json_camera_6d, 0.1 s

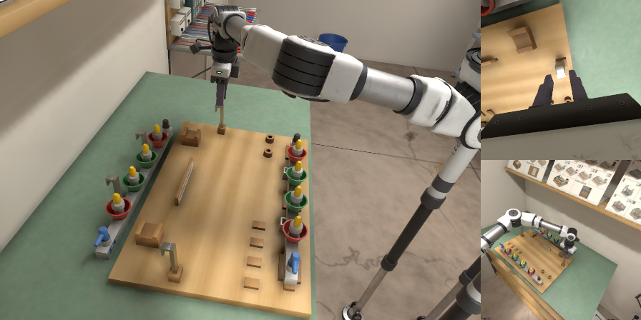R -56 -180 1006, -9 77 64, 14 -62 77, 30. Base. Camera 652, 9 -76 -64
{"arm": {"position": [-0.056, -0.180, 1.006], "rotation": [-0.986, -0.158, 0.050, 0.139, -0.624, 0.769], "gripper": 0.030}, "base": [0.000, 0.000, 0.000]}

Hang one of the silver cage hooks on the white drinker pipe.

{"arm": {"position": [-0.056, -0.169, 1.016], "rotation": [-0.986, -0.159, 0.051, 0.140, -0.624, 0.769], "gripper": 0.030}, "base": [0.000, 0.000, 0.000]}
